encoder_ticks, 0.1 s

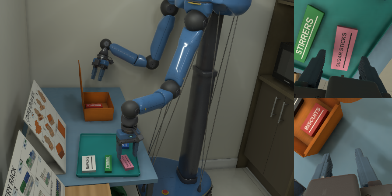R joints 11 6 108 23 -100 -49, 516 -211 937, 28 34 -90, 71 -70 -5, 44. L joints 41 22 75 0 -97 -121, 452 534 856, 0 0 -100, -99 -17 0, 63. Torso joints 735. Base. Camera 720 1686 1648, -26 -88 -40, -97 24 9
2172,2116,3275,2312,912,1494,44,2510,2298,2902,2047,944,673,63,735,0,0,2048

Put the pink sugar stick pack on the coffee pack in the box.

2172,2116,3276,2312,912,1494,44,2507,2292,2864,2048,990,677,70,735,0,0,2048
